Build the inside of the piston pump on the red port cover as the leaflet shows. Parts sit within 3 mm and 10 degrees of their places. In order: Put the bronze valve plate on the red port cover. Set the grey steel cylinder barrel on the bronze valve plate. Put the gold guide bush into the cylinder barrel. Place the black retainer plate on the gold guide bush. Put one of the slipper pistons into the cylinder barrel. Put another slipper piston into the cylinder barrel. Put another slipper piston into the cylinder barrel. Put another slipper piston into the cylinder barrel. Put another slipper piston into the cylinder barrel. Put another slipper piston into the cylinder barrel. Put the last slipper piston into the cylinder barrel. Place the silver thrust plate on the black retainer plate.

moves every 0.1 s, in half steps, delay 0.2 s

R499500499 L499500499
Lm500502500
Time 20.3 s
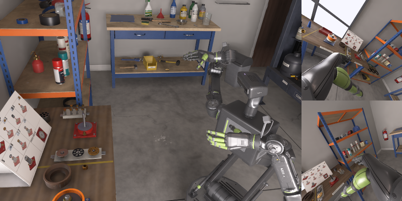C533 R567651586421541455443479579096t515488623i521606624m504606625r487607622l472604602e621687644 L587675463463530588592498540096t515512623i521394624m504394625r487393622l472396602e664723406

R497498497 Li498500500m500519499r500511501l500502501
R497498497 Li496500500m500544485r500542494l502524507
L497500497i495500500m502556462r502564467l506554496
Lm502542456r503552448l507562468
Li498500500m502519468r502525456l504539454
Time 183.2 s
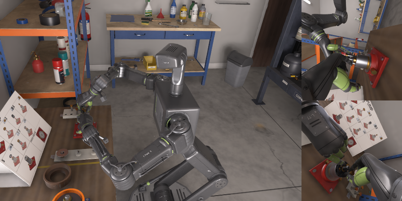C533 R417718542491597521409500459001t515535623i516556625m507545563r490543556l478542551e460685616 L416727523435562543484544412047t515495624i515411625m506456574r490460566l479461560e484706419

hold
hold
Rt501508498i501493498
Rt499500500i499500500
Rt500498500i499502500
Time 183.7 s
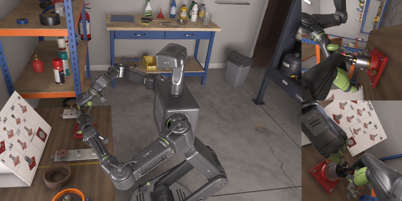C533 R417718542490597521409500459001t515535623i517556625m507545563r490543556l478542551e460685616 L416727523435562543484544412047t515495624i515411625m506456574r490460566l479461560e484706419

Rt500496500i499504500 Li501501500
Rt500493500i499508499m500500502r500499502l500499501
Rt500493500i499509499m500499506r500497503l501498505
Rt500497501i499506500m500499504r500498506l500499504
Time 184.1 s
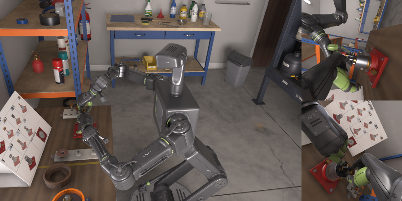C533 R417719542491597521409501459005t515532623i516560626m507545563r490543556l478542551e460685616 L416727523435562543484544412047t515495624i515411625m506456574r490460566l479461560e484706419

Ri499502501m500499507r500499504l501498504 Li499499500
R503488500i500499501l501499504
R503474500m500500505r500500502l501499504
R503464500r500500502
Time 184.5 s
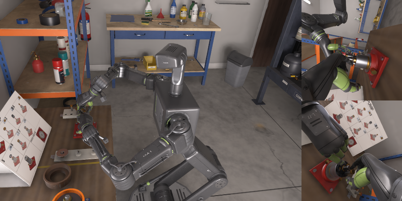C533 R417719542491597521409501459013t515527624i515567626m507544570r490541561l478539555e461685616 L416727523435562543484544412047t515495624i515411625m506456574r490460566l479461560e484706419

R506464500499500499500m499500502r500500502
R513472501497500497500r500500502l500500501
R520486505494500497500r500500502
R521496507493500499500r500500502
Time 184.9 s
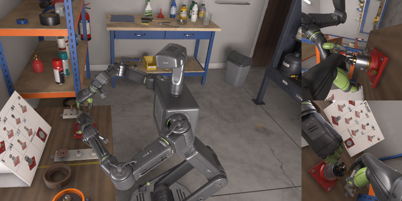C533 R418712542491597521409501459012t515528625i515566626m506544574r490541563l479539559e461682616 L416727523435562543484544412047t515495624i515411625m506456574r490460566l479461560e484706419

R516498507493500499500
R511498503
hold
R504498499
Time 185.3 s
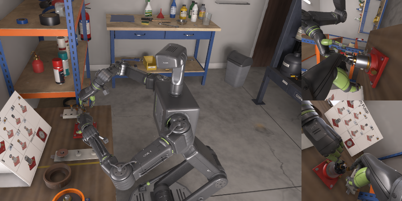C533 R421711544493598516409500459012t515528625i515566626m506544574r490541565l479539559e463683619 L416727523435562543484544412047t515495624i515411625m506456574r490460566l479461560e484706419

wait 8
R503498497
hold
hold
hold
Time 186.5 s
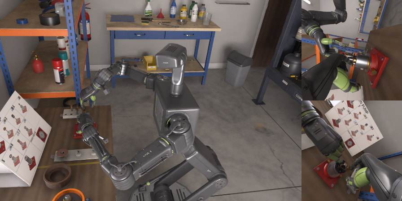C533 R422711544493598516409500459012t515528625i515566626m506544574r490541566l479539559e463683619 L416727523435562543484544412047t515495624i515411625m506456574r490460566l479461560e484706419

R501498499496504499500
R501498499493510499500
R501496499493512499500
R501496496496510499500
R501498496496510499500
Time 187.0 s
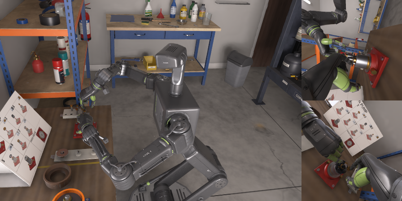C533 R422711544495599513407500463012t515528625i515566626m506544574r490541566l479539559e463683619 L416727523435562543484544412047t515495624i515411625m506456574r490460566l479461560e484706419

R501498496493510499500
R503498497493510499500
R501498499496510499500
R501498499496510499500
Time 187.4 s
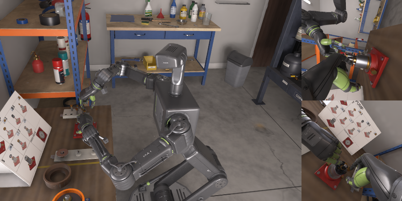C533 R422711543497600509405499470012t515528625i515566626m506544574r490541566l479539559e462684619 L416727523435562543484544412047t515495624i515411625m506456574r490460566l479461560e484706419

R503498497493510499500
R503498497493510499500
R503498497496510499500
R501500499497508500500
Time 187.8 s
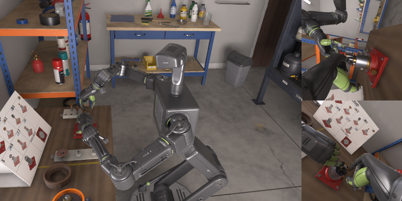C533 R422711542499600504403500478012t515528625i515566626m506544574r490541566l479539559e462684619 L416727523435562543484544412047t515495624i515411625m506456574r490460566l479461560e484706419

R501504499
R504506501
R506504506500500500500e506498508
R506506506e506498508
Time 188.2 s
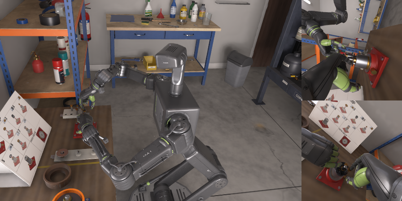C533 R422712542499600502402500482012t515528625i515566626m506544574r490541566l479539559e462685618 L416727523435562543484544412047t515495624i515411625m506456574r490460566l479461560e484706419

R503512503
R503518500 Li501501500
R503518500i499502500
hold
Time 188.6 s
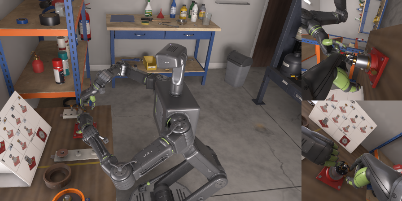C533 R422713543498600502402499482011t515528625i516565625m506544574r490541566l479539559e463685620 L416727523435562543484544412047t515495624i514410625m506456574r490460566l479461560e484706419

R504508501 L503498500
Ri499502500
hold
hold
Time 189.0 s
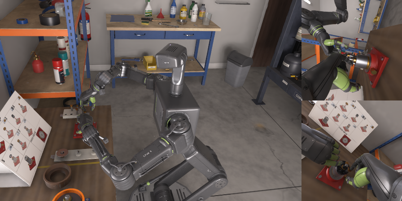C533 R422715543498600502402499482011t515528625i515566625m506544574r490541566l479539559e463685620 L416727523435562543484544412047t515495624i515411625m506456574r490460566l479461560e484706419

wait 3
R503512500
R503520500
R501524501i500502501
R503526503
